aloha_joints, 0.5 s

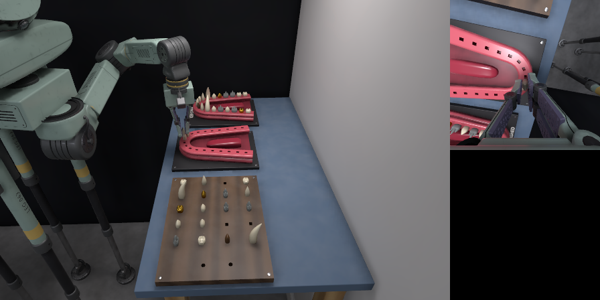R joints -94 107 60 126 59 103 30, 519 145 84, 1 0 -100, -94 -35 -1, 10. Torso joints 570. Camera 770 -622 584, -12 80 -59, 99 14 -1
[-1.648, 1.862, 1.047, 2.192, 1.021, 1.792, 0.530, 0.08, 0.570]

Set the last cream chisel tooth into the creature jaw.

[-1.659, 1.819, 1.095, 2.243, 1.077, 1.759, 0.539, 0.00, 0.570]
